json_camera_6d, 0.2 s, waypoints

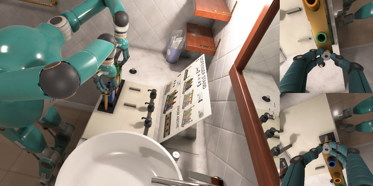R -152 -16 908, -12 73 67, -90 -37 24, 14, tips 0 -18 145, 12 13 146, -12 15 146. L -112 -171 1083, -11 73 67, -90 -37 25, 15, tips 0 18 144, 12 -13 146, -12 -13 146. Base. Camera 773, 12 -73 -68
{"right": {"position": [-0.152, -0.016, 0.908], "rotation": [-0.419, 0.575, -0.702, -0.900, -0.366, 0.238], "gripper": 0.014, "thumb": [0.000, -0.018, 0.145], "index": [0.012, 0.013, 0.146], "middle": [-0.012, 0.015, 0.146]}, "left": {"position": [-0.112, -0.171, 1.083], "rotation": [-0.432, 0.575, -0.695, -0.896, -0.365, 0.254], "gripper": 0.015, "thumb": [0.000, 0.018, 0.144], "index": [0.012, -0.013, 0.146], "middle": [-0.012, -0.013, 0.146]}, "base": [0.000, 0.000, 0.000]}

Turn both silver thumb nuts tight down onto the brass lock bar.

{"right": {"position": [-0.152, -0.016, 0.908], "rotation": [-0.422, 0.574, -0.702, -0.899, -0.367, 0.241], "gripper": 0.000, "thumb": [0.000, -0.005, 0.140], "index": [0.012, 0.004, 0.142], "middle": [-0.012, 0.004, 0.142]}, "left": {"position": [-0.112, -0.171, 1.083], "rotation": [-0.566, 0.509, -0.649, -0.817, -0.450, 0.360], "gripper": 0.000, "thumb": [0.000, -0.010, 0.129], "index": [0.012, 0.010, 0.135], "middle": [-0.012, 0.010, 0.135]}, "base": [0.000, 0.000, 0.000]}
